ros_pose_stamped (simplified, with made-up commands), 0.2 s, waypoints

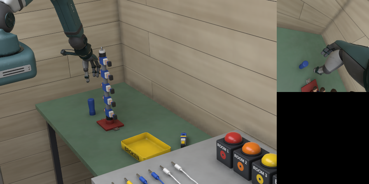R 535 399 898, -2 2 -100, 81 59 0, 56, tips 16 11 125, 21 82 126, 4 82 126. Base. Camera -279 -1469 1600, 46 81 -37, 85 -52 -8
pose: {position: {x: 0.5349, y: 0.3994, z: 0.8978}, orientation: {x: -0.453, y: -0.891, z: -0.007, w: 0.014}}
gripper: {position: 0.0560}
thumb: {thumb_x: 0.0156, thumb_y: 0.0113, thumb_z: 0.1249}
index: {index_x: 0.0208, index_y: 0.0824, index_z: 0.1258}
middle: {middle_x: 0.0037, middle_y: 0.0822, middle_z: 0.1256}
base: {forward: 0.0000, left: 0.0000, turn_left: 0.000}

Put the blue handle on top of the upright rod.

pose: {position: {x: 0.5301, y: 0.4182, z: 0.8455}, orientation: {x: -0.424, y: -0.905, z: -0.001, w: 0.002}}
thumb: {thumb_x: 0.0157, thumb_y: 0.0107, thumb_z: 0.1248}
index: {index_x: 0.0207, index_y: 0.0823, index_z: 0.1258}
middle: {middle_x: 0.0037, middle_y: 0.0821, middle_z: 0.1256}
base: {forward: 0.0001, left: 0.0000, turn_left: 0.000}
